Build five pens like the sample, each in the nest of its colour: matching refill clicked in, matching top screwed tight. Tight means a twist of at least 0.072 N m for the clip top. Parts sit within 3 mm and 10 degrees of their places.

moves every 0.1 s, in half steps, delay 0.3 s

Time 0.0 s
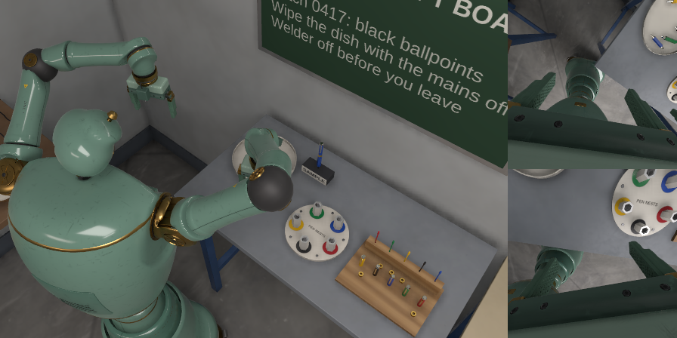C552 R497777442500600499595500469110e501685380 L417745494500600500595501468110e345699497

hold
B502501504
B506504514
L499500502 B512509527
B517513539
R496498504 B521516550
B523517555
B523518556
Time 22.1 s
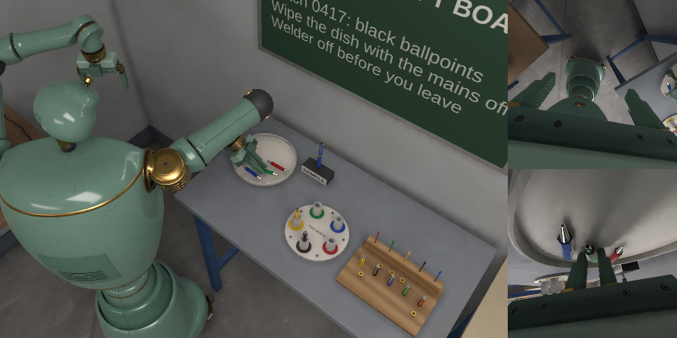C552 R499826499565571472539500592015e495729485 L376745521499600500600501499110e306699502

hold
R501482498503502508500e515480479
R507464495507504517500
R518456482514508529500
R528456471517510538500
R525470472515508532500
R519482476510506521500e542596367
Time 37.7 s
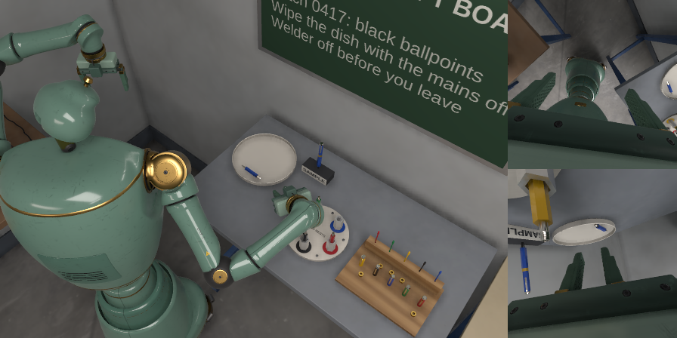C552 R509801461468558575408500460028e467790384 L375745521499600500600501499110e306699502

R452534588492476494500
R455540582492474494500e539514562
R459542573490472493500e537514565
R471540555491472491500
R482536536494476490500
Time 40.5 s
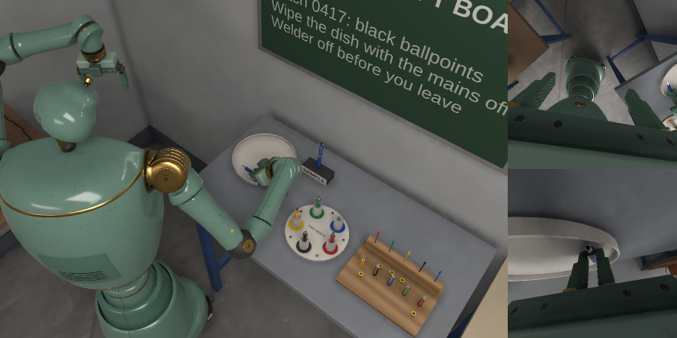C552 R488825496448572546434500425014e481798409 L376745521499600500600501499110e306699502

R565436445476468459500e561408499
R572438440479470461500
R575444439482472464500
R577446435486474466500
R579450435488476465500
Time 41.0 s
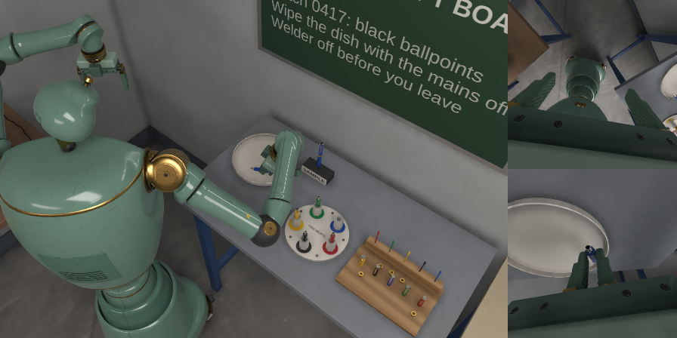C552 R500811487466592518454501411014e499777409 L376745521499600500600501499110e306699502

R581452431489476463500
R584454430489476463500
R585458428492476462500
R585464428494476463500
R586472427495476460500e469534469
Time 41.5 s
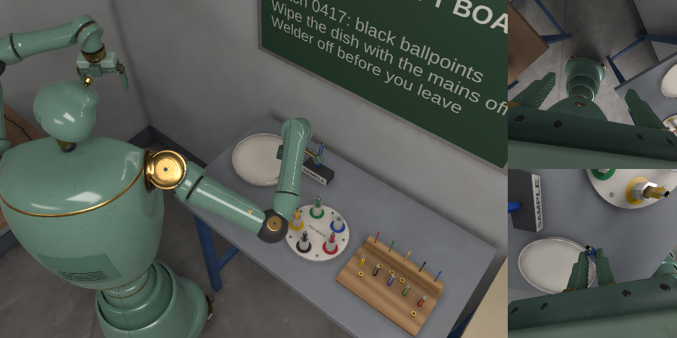C552 R520797471494600502477501403014e502764404 L376745521499600500600501499110e306699502

R588478426497474456500e460554473
R587490425502470452500e444586483
R580504428504468451500e429614503
R565528441505468449500e412634528
R549546455506470452500e400626535
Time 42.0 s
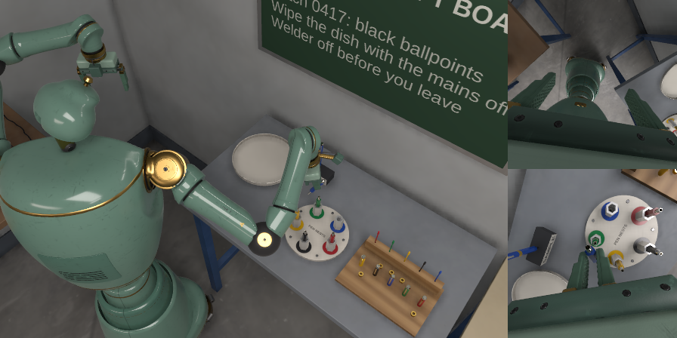C552 R542788453529596501500501400014e496769396 L376745521499600500600501499110e306699502

R528550471507476459500e405596529
R513544482506482470500e422562517
R504528491504490484500
hold
R498504499501500498500
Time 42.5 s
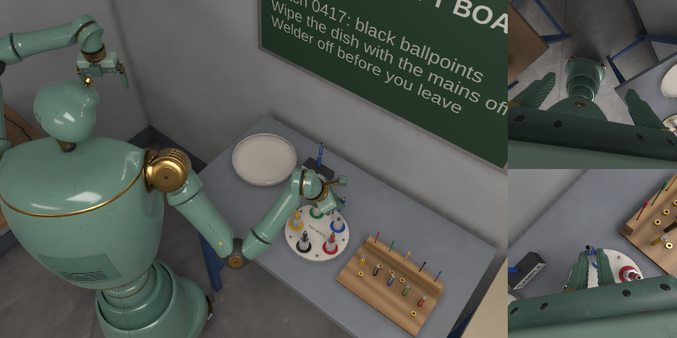C552 R558794440562576519529501404014e475798401 L376745521499600500600501499110e306699502

hold
hold
R499518502500498500500
R497536505498498499500
R497538505
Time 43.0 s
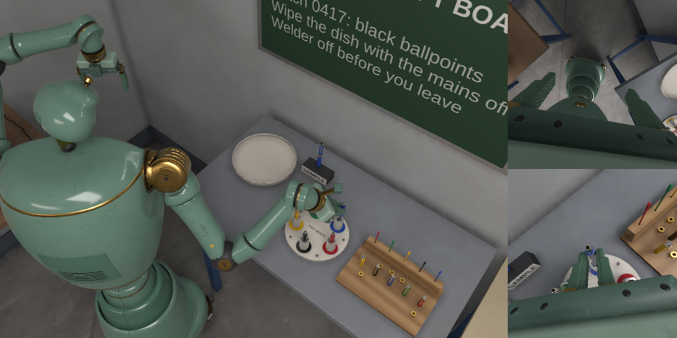C552 R558798439567571523533500406014e469802402 L376745521499600500600501499110e306699502

R499530502
R498526499
R499522497
R499526497
R499528497
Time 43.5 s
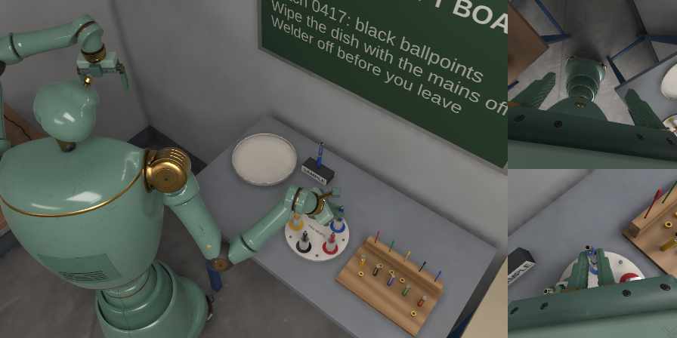C552 R558805440567571523534499406014e465805403 L376745521499600500600501499110e306699502

R499518497
hold
R499502497499500502500
hold
hold
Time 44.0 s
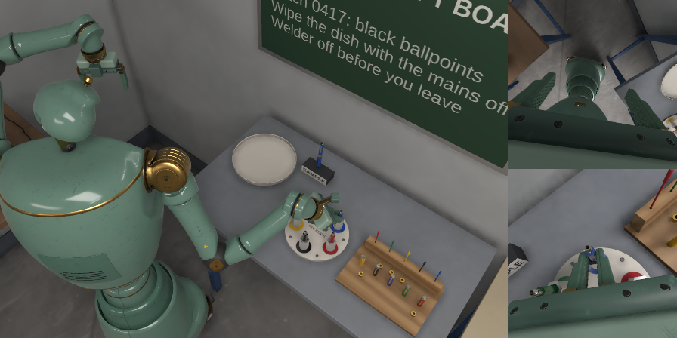C552 R558811440567570524534499406014e462807404 L375745521499600500600501499110e306699502

R500500500500500500500
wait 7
R500500500500500500514
hold
hold
hold
hold
hold
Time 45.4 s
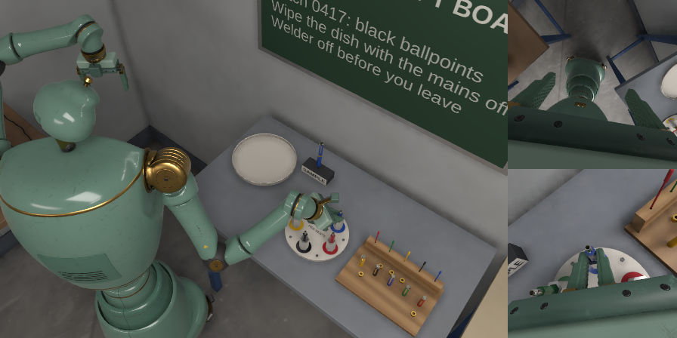C552 R558811440567570524534499406014e462806404 L375745521499600500600501499110e306699502

hold
R493486496
R483466494
R483444494497496505500
R491428496495490515500
R498432499488482530500
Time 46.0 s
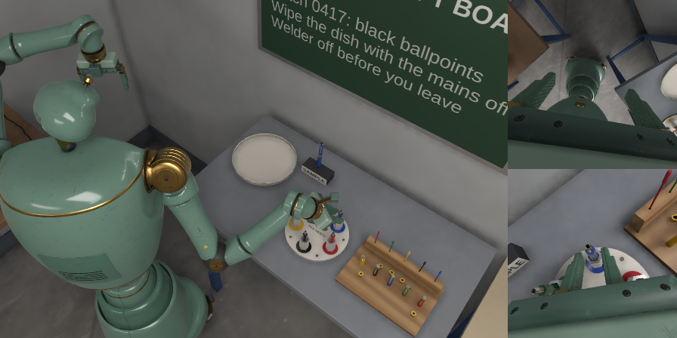C552 R557809440567570524534499406028e462806404 L376745521499600500600501499110e306699502

R502452501482474540500
R502462501477470547500
R499464502471468548500
R499466502470468547500
R499468502469470545500
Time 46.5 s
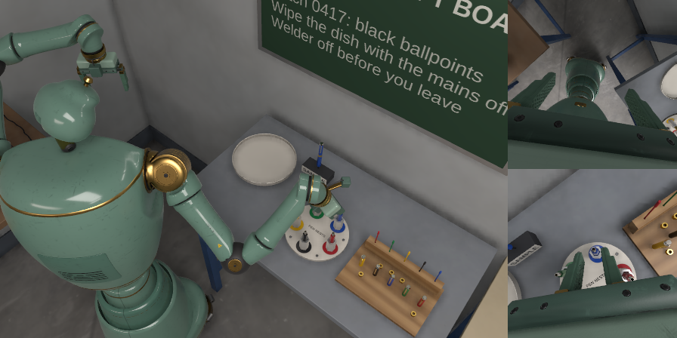C552 R556795439545586524548499412028e477792395 L376745521499600500600501499110e306699502

R499472502471474537500
R499478502476478526500
R497486501486486515500
hold
hold
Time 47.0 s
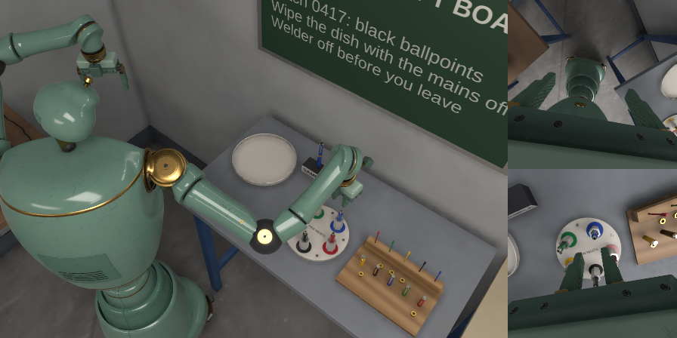C552 R556787439505600504569500428028e498759394 L376745521499600500600501499110e306699502

R501498498500500500500
hold
R499500502
hold
R496498503 B499499499
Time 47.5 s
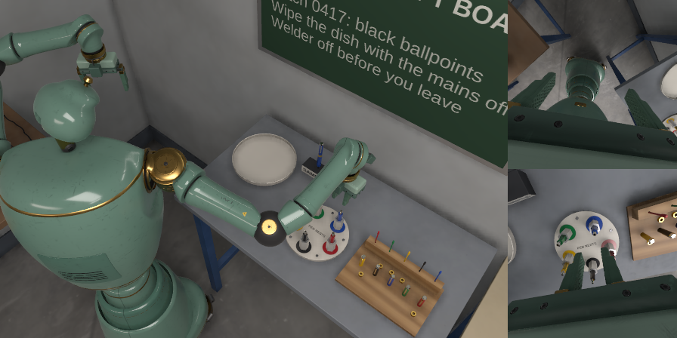C552 R555786439500600500572500431028e501753396 L376745521499600500600501499110e306699502

R496498504 B499498498
R495500506 B498498498
R493500510 B498497498
R492498512500498500500 B498496497
R491500513 B497496497
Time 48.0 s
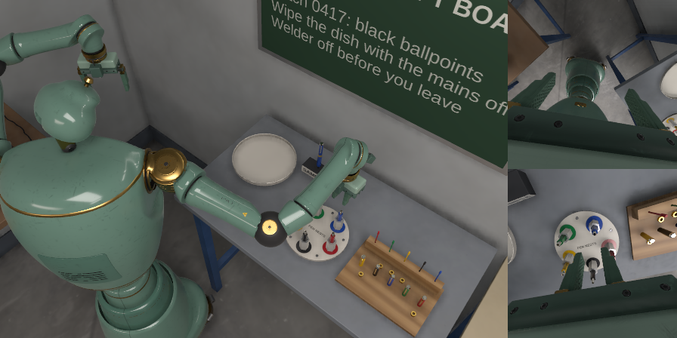C552 R555786439500600500572500431028e502752395 L376745521499600500600501499110e307699502

R489500517500498500500e502506505 B496495496
R487498518 B496494496
R486498520500498500500 B496494495
R485500521 B495493495
R482500522500498500500 B495493494
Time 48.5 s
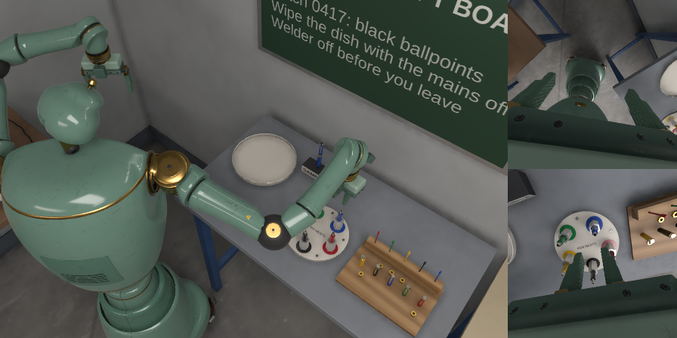C552 R555786439500600500572500431028e504753393 L380745519499600500600501497110e309699501

R481500524 B495492494
R481498529502496501500 B494492494
R480498530 B494491493
R478498531500496500500 B493490492
R477500533 B493490492
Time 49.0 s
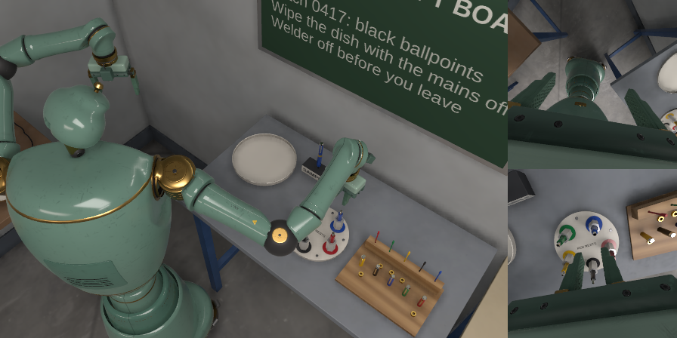C552 R555786439500600500572500430028e508752389 L386745516499600500600501495110e315699500

R477500533500498500500 B493490492
R474498534500496500500 B492489492
R472498538 B492488492
R474500539501496503500 B492488491
R473500540501496503500 B491488490
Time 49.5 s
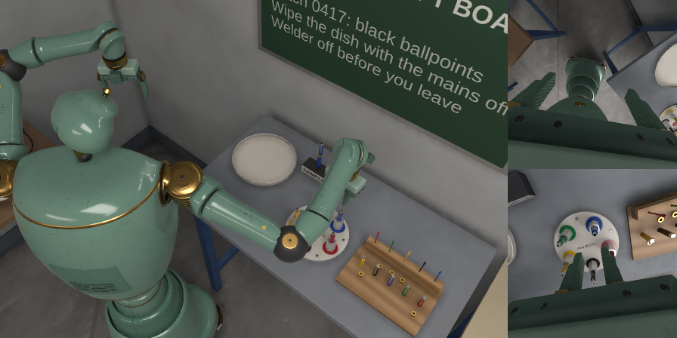C552 R555786439500600499572499430028e513750383 L394745512499600500600501492110e322699498

R470498543500496500500 B491487490
R469498540500496500500 B491487490
R472500542500496500500 B491487490
R469500545502496501500 B491487490
R468498547502496501500 B490486490
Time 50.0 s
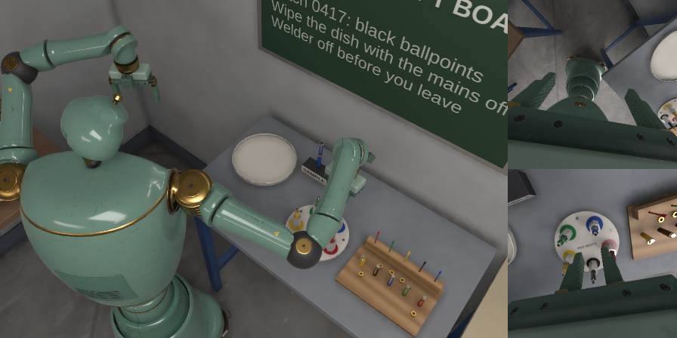C552 R555786439500600499572500431028e521748378 L403745507499600500599501489110e331699495

R468498547500496500500 B490486489
R469500545500494500500 B490486489
R465500547 B490486489
R465498547502496501500 B490485489
R468498547500496500500 B490485489
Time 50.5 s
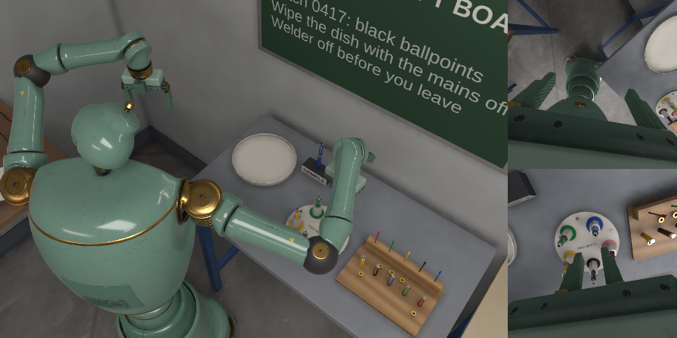C552 R555786439500600499572499431028e530747374 L414745500499600500599501485110e341699491

R467500548500494500500 B489485489
R465500547 B489486488
R465498547502496501500 B490486488
R465498547502496501500 B490485489
R467498548500494500500 B490485489
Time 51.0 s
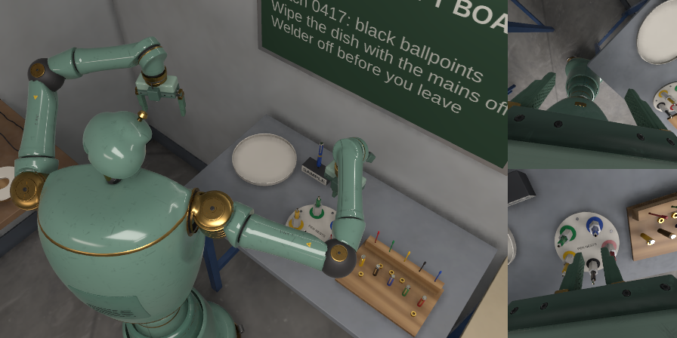C552 R555786440500600499572499431028e540745370 L425745493499600500598501481110e352699487

R468498547 B490485489
R465498547502496501500 B490485489
R468500547502494501500 B490486489
R468500547 B490486489
R468498547500496500500 B490486489
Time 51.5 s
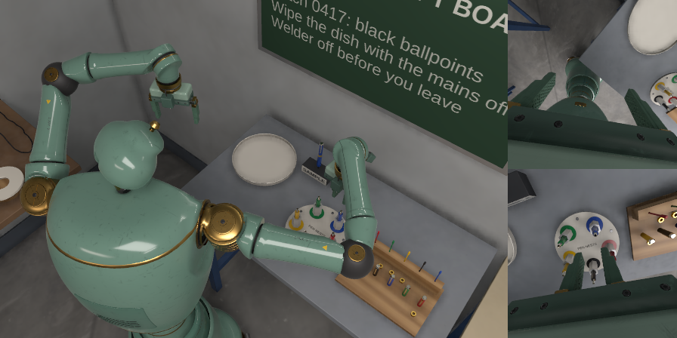C552 R555786440500600499572499430028e549742369 L436745486499600500597501477110e363699482

R469498545500496500500 B490486489
R469498545500496500500 B490486490
R468498542502496501500 B491487490
R468498542502496501500 B491487490
R471498541500496500500 B491488490
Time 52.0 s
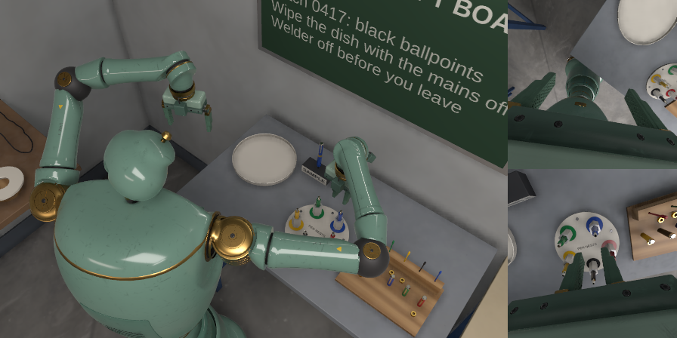C552 R556786439500600499572499430028e558739368 L446745478499600500596501473110e373699477

R474498539500496500500 B492488491
R473498536500496500500 B492488491
R473500536502496501500 B492489491
R473500536502496501500 B492489492
R474498534 B493489492
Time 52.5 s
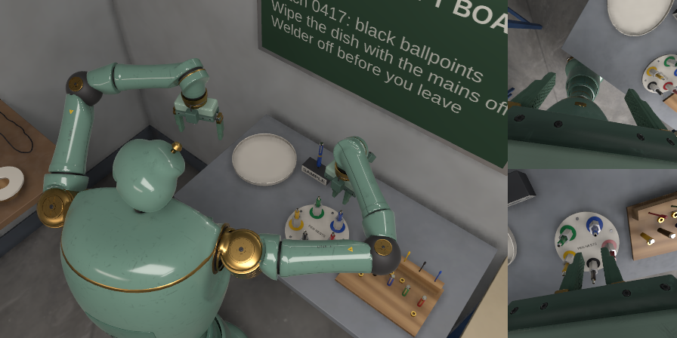C552 R556786439500600499572500431028e564736368 L454745470499600500595501470110e381699473

R477498533500496500500 B493490492
R480500530 B493491492
R479500528500498500500 B494491493
R480498526 B494491494
R482498527502498501500 B494492494
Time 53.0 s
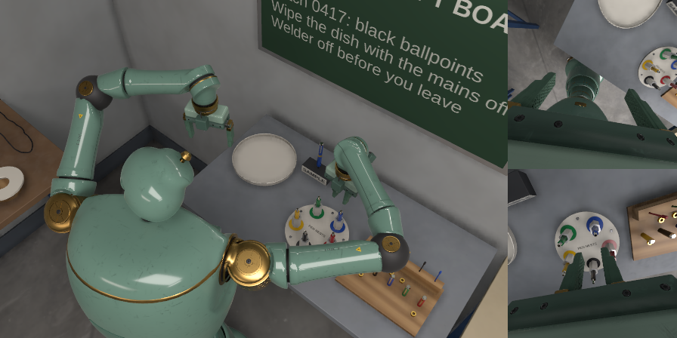C552 R556786439500600499572500431028e568734368 L462745464499600500594501467110e389699468

R484498523502496501500 B495493495
R483498521 B496493495
R483500521501498498500 B496494495
R488500519 B496495496
R488498514500498500500 B497495496
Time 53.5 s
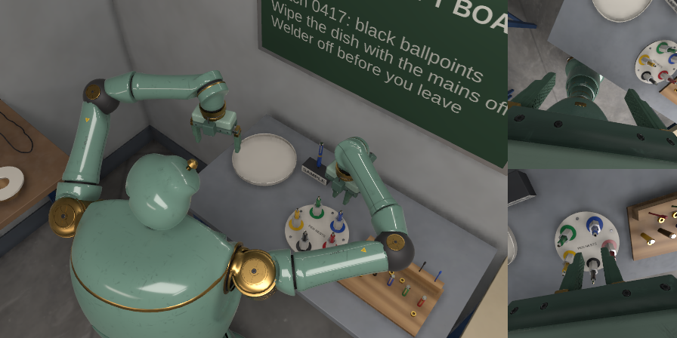C552 R556786439499600500572500431028e570732368 L467745459499600500594501465110e394699465

R489498513 B497495497
R493500510 B497496497
R494500508
R493498505 B499498498
R495498506
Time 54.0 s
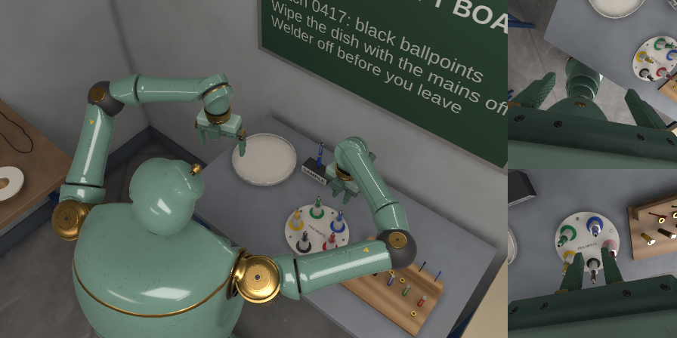C552 R556786439500600500572500431028e571731369 L470745456499600500593501464110e398699463

R498498504
hold
hold
hold
hold
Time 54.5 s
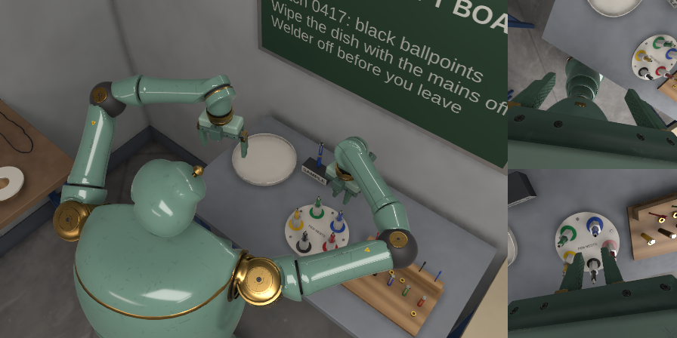C552 R556786440500600500572500430028e572730369 L471745455499600500593501463110e399699462

R515502487500500500492
R533506474e506496470
R549510460e508494453
R563514451e505494445 Le500500500
R570516445e503496441
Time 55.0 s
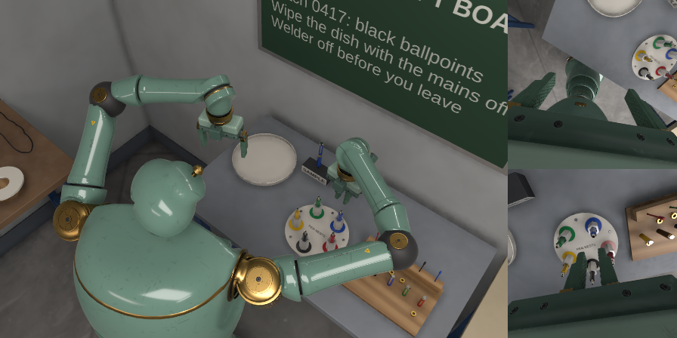C552 R558786438500600500572500430020e572730368 L471745455500600500593500463110e399699462

R570518445e501498445
R567518446e500502451
R563520451e499506457
R548518461e500510469
R533518474
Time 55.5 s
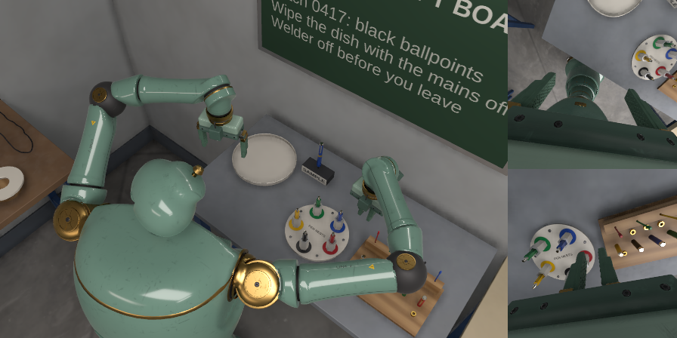C552 R575791425499600500572501430020e573729354 L471745455500600500593500463110e399699462

R516510486
R504502496
R500498500501500498500
hold
R498500499
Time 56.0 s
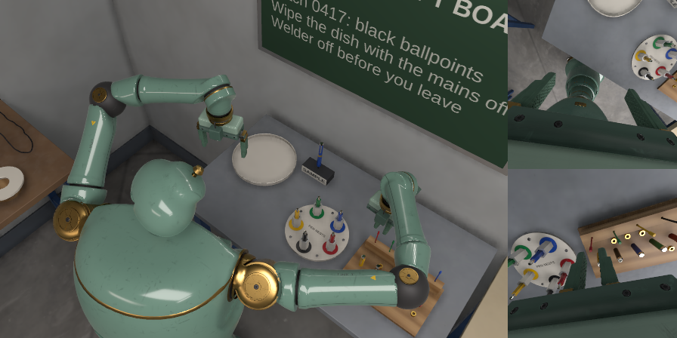C552 R584795417499600500572500430020e573732347 L471745455499600500593501463110e399699462

R498502499
R496514500
R495526502e498494508
R495532502
R497528501
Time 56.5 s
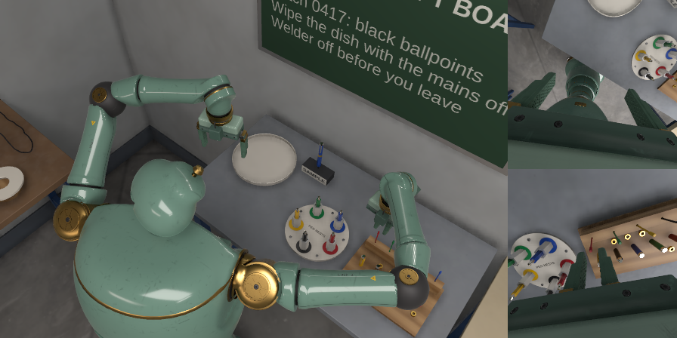C552 R584795418500600500572500430020e573732346 L471745455499600500593501463110e399699462

R500518500
R500506500
hold
hold
R498498499500500500480
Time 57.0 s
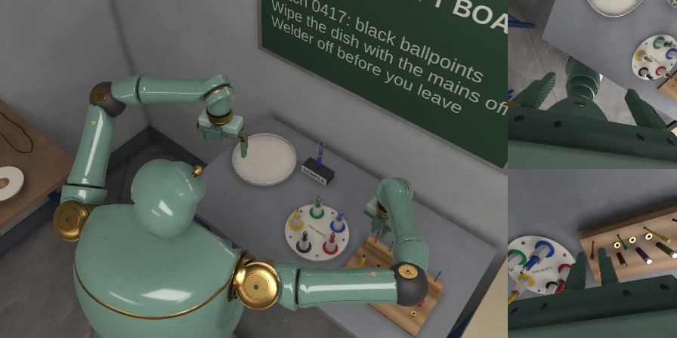C552 R583802418500600500572500430020e573731348 L471745455499600500593501463110e399699462

hold
hold
hold
hold
hold
R500476500
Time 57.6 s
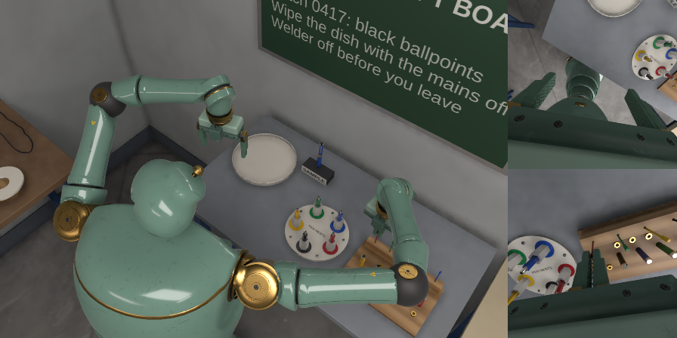C552 R583802418500600500572500430004e573731348 L471745455499600500593501463110e399699462

R500452500
R498432499
R492422498
R464428500
R436442502
R416454503e497484505
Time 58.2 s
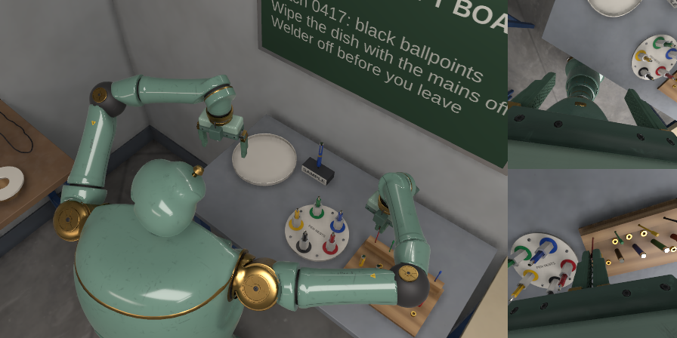C552 R584794418500600500572500430004e573729347 L471745455499600500593501463110e399699462

R409462504e497482510
R407470503e496474513
R411476503e495472520
R426488501e496482516
R444496501
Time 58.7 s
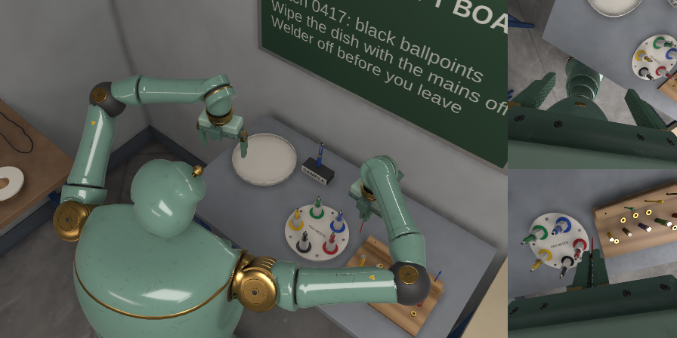C552 R567779419501600500572500430004e572725346 L471745455499600500593501463110e399699462

R470500501
hold
hold
hold
hold
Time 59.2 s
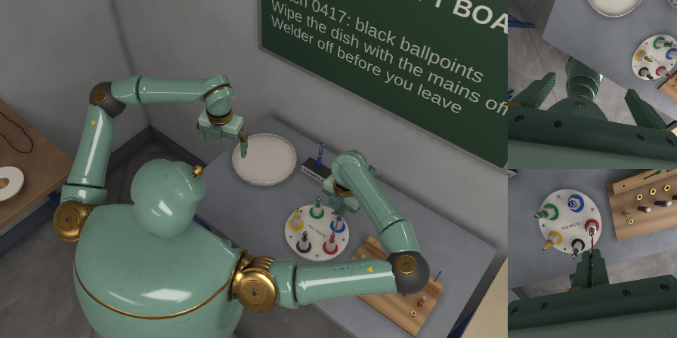C552 R551776420500600500572500430004e571720350 L471745455499600500593501463110e399699462

R498510499
R496522500501500498500
R496526500
R498526499
R501526498
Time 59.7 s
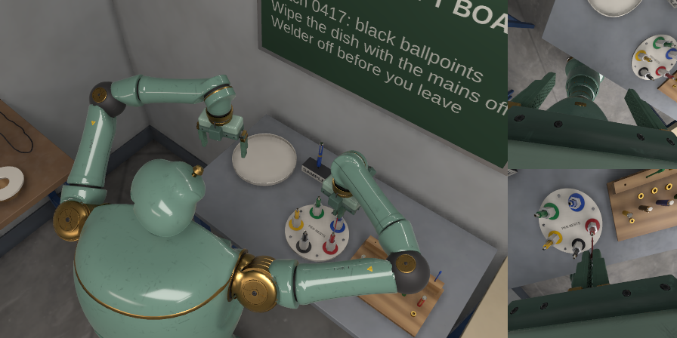C552 R551777420500600500572500430004e571720350 L471745455499600500593501463110e399699462

R500530500
R500540500
R500552500
R498552499
R498542499e504520504
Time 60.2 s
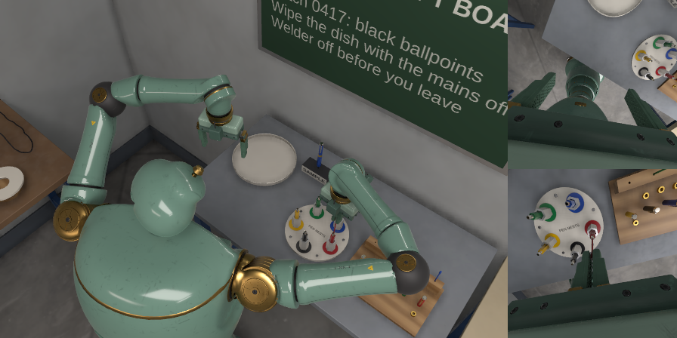C552 R550785420501600500572500430004e571722351 L471745455499600500593501463110e399699462

R499524497
hold
R500500500
hold
R500500500
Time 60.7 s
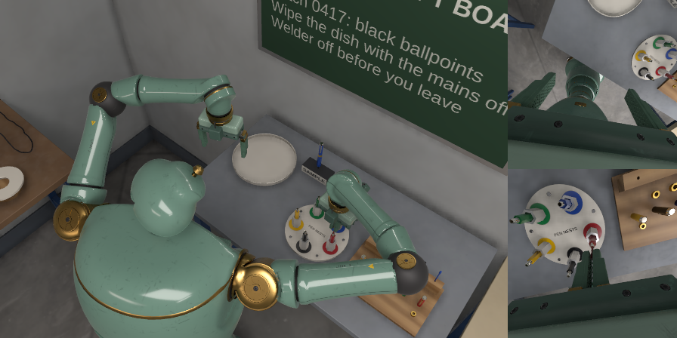C552 R550796420500600500572500430004e572726352 L471745455499600500593501463110e399699462

R500508500
R500520500
R500524500
R500524500
R498524499
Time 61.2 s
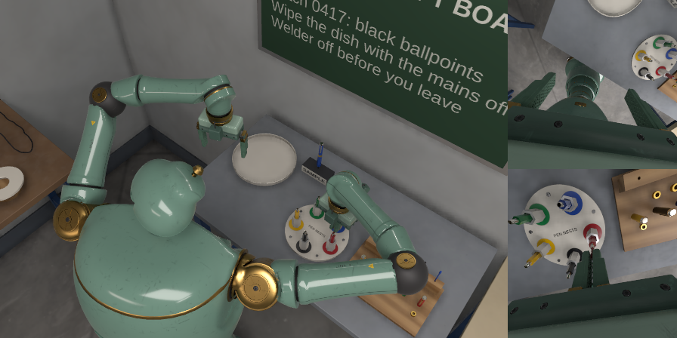C552 R550797420501600500572500430004e572726352 L471745455499600500593501463110e399699462

R498522499
R499518497
hold
R501512498e499496502
R501508498e498492504
